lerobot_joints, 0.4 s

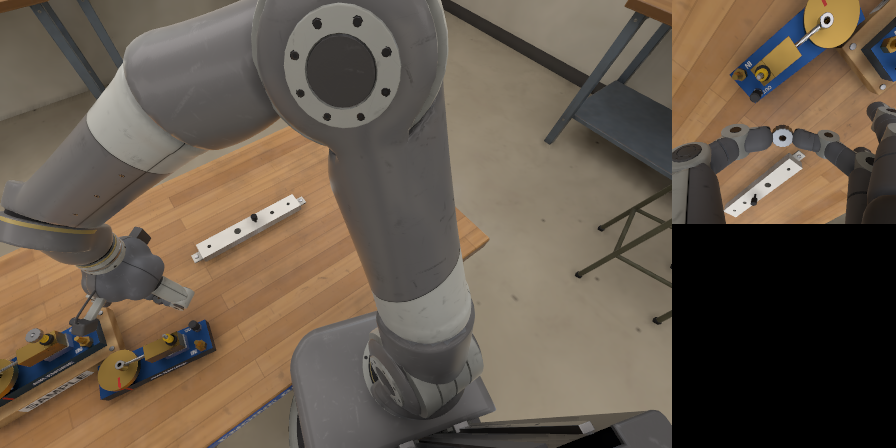R joints -16 19 49 115 -35 62 -2, 301 392 127, 1 0 -100, 51 86 0, 19, tips 0 -24 158, 30 100 174, 0 19 160, -30 100 174. Torso joints 745. Base. Camera 6 138 720, 51 -15 -85, -28 -96 0
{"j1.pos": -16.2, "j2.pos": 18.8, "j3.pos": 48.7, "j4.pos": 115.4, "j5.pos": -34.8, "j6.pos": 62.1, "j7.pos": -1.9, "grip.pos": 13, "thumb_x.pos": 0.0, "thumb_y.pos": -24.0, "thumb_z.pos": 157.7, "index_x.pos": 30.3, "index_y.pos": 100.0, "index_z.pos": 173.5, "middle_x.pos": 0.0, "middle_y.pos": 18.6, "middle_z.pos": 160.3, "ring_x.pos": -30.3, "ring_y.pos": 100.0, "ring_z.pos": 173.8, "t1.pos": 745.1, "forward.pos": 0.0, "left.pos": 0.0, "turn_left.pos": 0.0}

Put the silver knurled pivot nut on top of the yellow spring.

{"j1.pos": -18.1, "j2.pos": 14.7, "j3.pos": 51.6, "j4.pos": 119.5, "j5.pos": -30.9, "j6.pos": 60.8, "j7.pos": 1.4, "grip.pos": 3, "thumb_x.pos": 0.0, "thumb_y.pos": -21.4, "thumb_z.pos": 156.6, "index_x.pos": 30.3, "index_y.pos": 100.6, "index_z.pos": 173.5, "middle_x.pos": 0.0, "middle_y.pos": 13.9, "middle_z.pos": 158.5, "ring_x.pos": -30.3, "ring_y.pos": 99.7, "ring_z.pos": 173.9, "t1.pos": 745.1, "forward.pos": 0.0, "left.pos": 0.0, "turn_left.pos": 0.0}
